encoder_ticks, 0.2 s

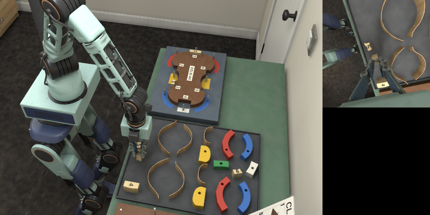R joints 44 22 20 132 -17 28 -101, 347 -153 71, 0 0 -100, 100 2 0, 17. Torso joints 408. Base. Camera 578 -859 1150, -14 65 -75, 98 20 0
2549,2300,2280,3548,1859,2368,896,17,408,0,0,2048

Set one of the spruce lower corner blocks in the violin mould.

2550,2216,2333,3552,1921,2444,891,8,408,0,0,2048
